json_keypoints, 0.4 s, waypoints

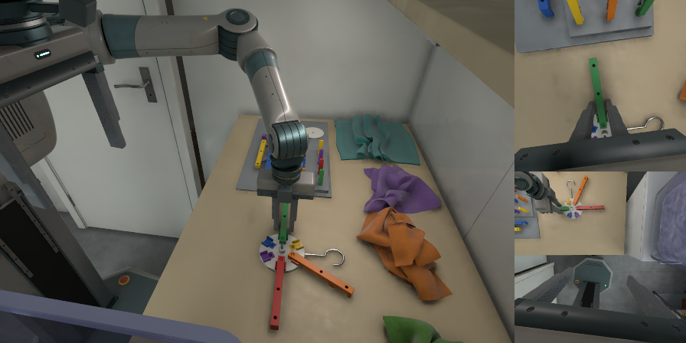R 412 -54 358, 0 0 -100, 0 -100 0, 128. L 645 214 18, 0 -1 -100, 98 19 0, 28. Base. Camera 753 -278 592, -27 74 -62, 95 32 -3
{"right": {"points": [412.0, -53.6, 477.6, 411.8, 20.3, 357.6, 411.7, -127.7, 357.7]}, "left": {"points": [644.4, 215.3, 138.2, 668.2, 218.9, 18.2, 621.1, 210.0, 18.2]}, "base": [0.0, 0.0, 0.000]}

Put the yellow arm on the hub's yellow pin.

{"right": {"points": [411.7, -53.3, 477.9, 411.6, 20.6, 357.8, 411.5, -127.4, 357.9]}, "left": {"points": [643.4, 218.0, 157.4, 667.1, 221.7, 37.4, 620.1, 212.8, 37.4]}, "base": [-0.4, 0.6, 0.000]}
